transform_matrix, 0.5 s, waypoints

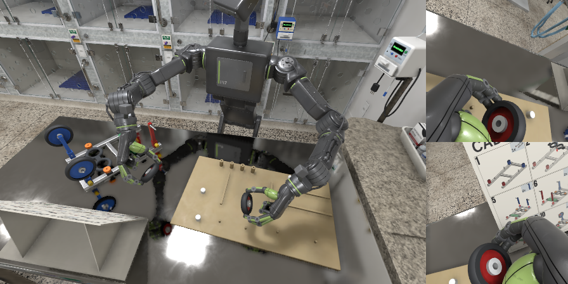R 692 -106 200, 0 72 -70, 87 -35 -36, 63, tips 15 6 125, 24 85 125, 6 84 125, -10 43 56, -22 42 51. L 639 209 108, 0 -92 -38, -87 -19 46, 63, tips 15 -8 124, 24 -86 125, 6 -85 125, -10 -43 56, -22 -42 51. Base. Camera 1024 215 725, -69 -23 -69, -33 94 1
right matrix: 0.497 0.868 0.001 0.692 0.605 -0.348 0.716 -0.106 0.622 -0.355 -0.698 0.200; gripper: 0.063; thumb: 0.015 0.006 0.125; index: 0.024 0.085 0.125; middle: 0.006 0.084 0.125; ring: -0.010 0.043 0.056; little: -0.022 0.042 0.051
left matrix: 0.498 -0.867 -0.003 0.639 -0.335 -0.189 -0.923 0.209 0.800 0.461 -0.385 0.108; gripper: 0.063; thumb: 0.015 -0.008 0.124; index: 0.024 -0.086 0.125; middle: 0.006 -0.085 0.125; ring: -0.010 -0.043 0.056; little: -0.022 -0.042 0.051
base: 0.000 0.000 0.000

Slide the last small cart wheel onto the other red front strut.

right matrix: 0.497 0.868 0.001 0.692 0.606 -0.348 0.715 -0.106 0.621 -0.355 -0.699 0.200; gripper: 0.048; thumb: 0.015 0.025 0.124; index: 0.023 0.077 0.125; middle: 0.006 0.073 0.123; ring: -0.010 0.044 0.055; little: -0.021 0.042 0.051
left matrix: 0.499 -0.866 -0.002 0.639 -0.333 -0.189 -0.924 0.208 0.800 0.462 -0.383 0.108; gripper: 0.048; thumb: 0.017 -0.031 0.122; index: 0.023 -0.074 0.124; middle: 0.006 -0.074 0.123
base: -0.110 -0.055 -0.281
